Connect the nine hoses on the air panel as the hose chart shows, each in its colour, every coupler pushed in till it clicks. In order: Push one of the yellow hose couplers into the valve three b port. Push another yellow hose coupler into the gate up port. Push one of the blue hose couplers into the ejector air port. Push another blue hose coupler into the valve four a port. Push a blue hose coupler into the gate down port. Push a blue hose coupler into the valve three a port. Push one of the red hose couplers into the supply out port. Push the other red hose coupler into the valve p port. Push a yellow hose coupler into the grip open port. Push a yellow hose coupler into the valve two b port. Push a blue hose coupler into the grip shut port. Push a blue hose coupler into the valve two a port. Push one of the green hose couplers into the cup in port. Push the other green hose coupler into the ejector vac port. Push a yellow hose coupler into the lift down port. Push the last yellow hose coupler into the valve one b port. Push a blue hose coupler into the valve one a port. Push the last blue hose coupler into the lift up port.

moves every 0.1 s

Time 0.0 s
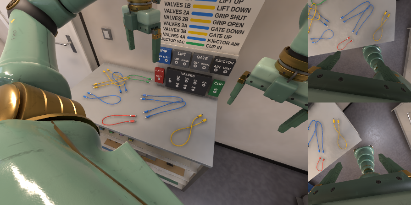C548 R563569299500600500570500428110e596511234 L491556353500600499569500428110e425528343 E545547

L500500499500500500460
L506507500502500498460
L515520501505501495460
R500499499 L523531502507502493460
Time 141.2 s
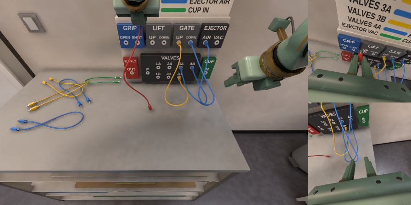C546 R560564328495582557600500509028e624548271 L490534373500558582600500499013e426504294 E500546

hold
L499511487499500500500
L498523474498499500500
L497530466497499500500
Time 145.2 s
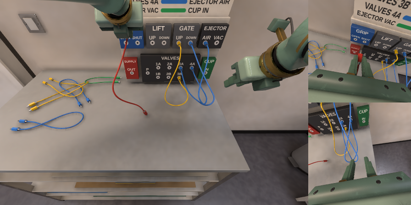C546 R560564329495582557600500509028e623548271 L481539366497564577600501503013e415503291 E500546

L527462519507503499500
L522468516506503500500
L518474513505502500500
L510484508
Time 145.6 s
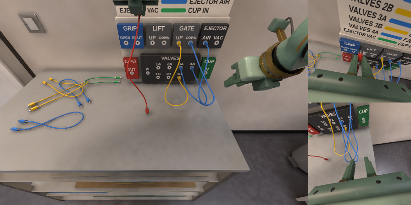C546 R560564329495582557600500509028e624548271 L490527372500558581600500500013e426501293 E500546

hold
hold
L499500499
hold
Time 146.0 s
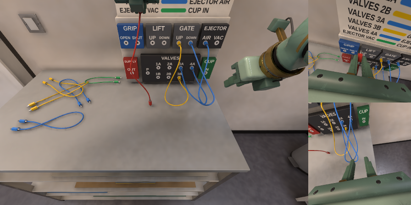C546 R560564329495582557600500509028e624548271 L490526373500557582600500500013e427501293 E500546

hold
hold
hold
hold
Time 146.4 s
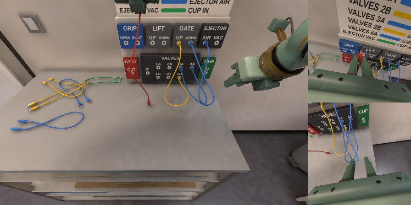C546 R560564329495582557600500509028e624548271 L490526373500557582600500500013e427501293 E500546

hold
hold
hold
hold
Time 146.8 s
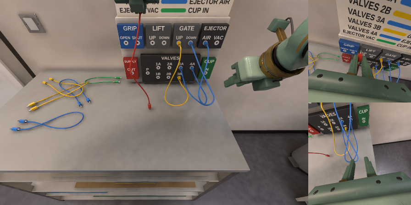C546 R560564329495582557600500509028e624548271 L490526373500557582600500500013e427501293 E500546

L500502499
L500504499
L500505500
L500505500
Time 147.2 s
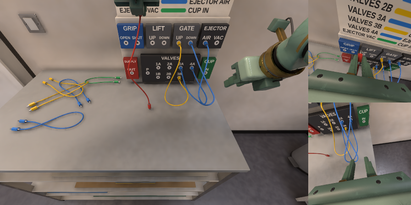C546 R560564329495582557600500509028e624548271 L490528373500557582600500500013e427502293 E500546

L500505499
L500505499
L500505499e499499499
L500504499
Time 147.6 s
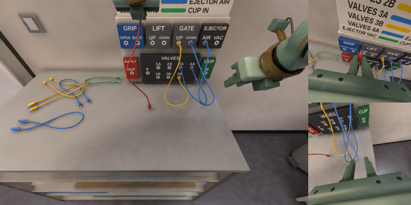C546 R560564329495582557600500509028e624548271 L490531373500557582600500500013e426502293 E500546

L500503499
L500504499
L500504500
L500504500
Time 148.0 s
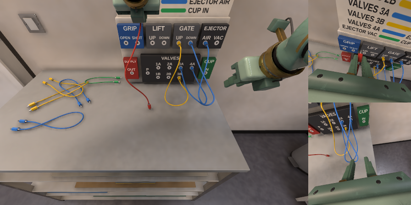C546 R560564329495582557600500509028e624548271 L491532373500557582600500500013e426503294 E500546

L500504499
L500504499
L500503499
hold
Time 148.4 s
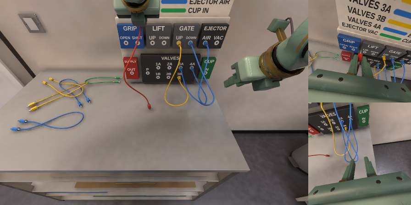C546 R560564329495582557600500509028e624548271 L491534373500558582600500500013e426503294 E500546

hold
hold
hold
L498510488499500500500
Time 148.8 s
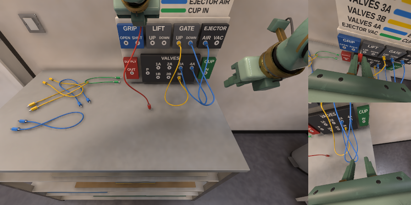C546 R560564329495582557600500509028e624548271 L491534373500558582600500500013e426503294 E500546

L497523475498500500500
L496531467497499500500
L496536464496498500500
L496538462495498500500
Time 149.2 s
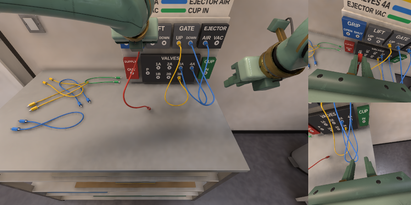C546 R560564329495582557600500509028e624548271 L489549358499561579600500501013e421503293 E500546

L494540462495498500500
L489541464494498500500e494502499
L484542468494497500500e493504500
L479543473494497500500e490508501
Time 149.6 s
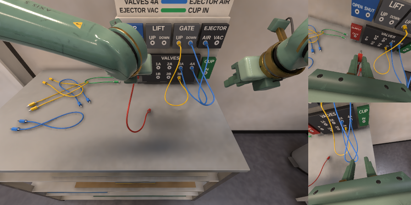C546 R560564328495582557600500509028e624548271 L484565344497566575600500504013e418505293 E500546

L474543478494497500500e484514502
L469542484494497500500
L465541489494497500500
L462538494494497499500
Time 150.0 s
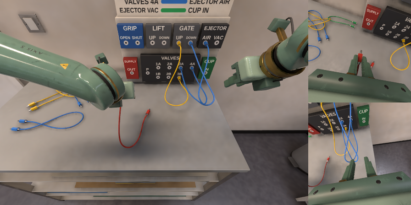C546 R560564329495582557600500509028e624548271 L471583337494572569600500508013e408513293 E500546

L460536497494497499500
L459535499494497500500
L460534500495497500500
L464531500495497499500
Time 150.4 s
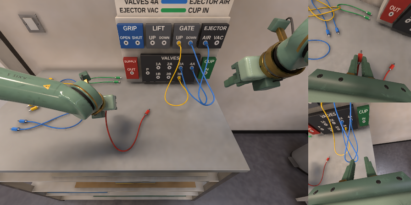C546 R560564328495582557600500509028e624548271 L451601337492579561599500513013e394524289 E500546

L467528500496497499500e474525485
L471524500496498500500e477523485
L476519500497498500500e484516488
L487510500e491507493
